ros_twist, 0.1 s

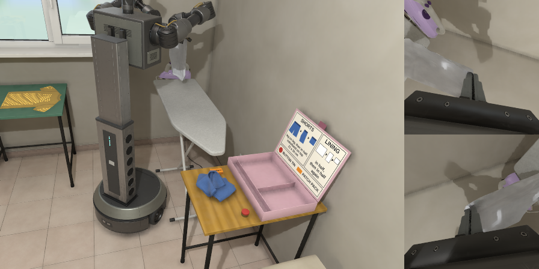R 620 -50 494, 92 20 -33, -34 0 -94, 2. L 620 51 494, 92 -21 -33, 34 0 94, 2. Base. Camera -1338 -1155 1049, 78 35 -53, 46 -88 9

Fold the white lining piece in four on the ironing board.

right_twist: {linear: {x: 0.000, y: 0.000, z: 0.000}, angular: {x: 0.00, y: 0.00, z: 0.00}}
right_gripper: {position: 0.001}
left_twist: {linear: {x: 0.000, y: 0.000, z: 0.000}, angular: {x: 0.00, y: 0.00, z: 0.00}}
left_gripper: {position: 0.000}
cmd_vel: {linear: {x: 0.000, y: 0.000}, angular: {z: 0.00}}
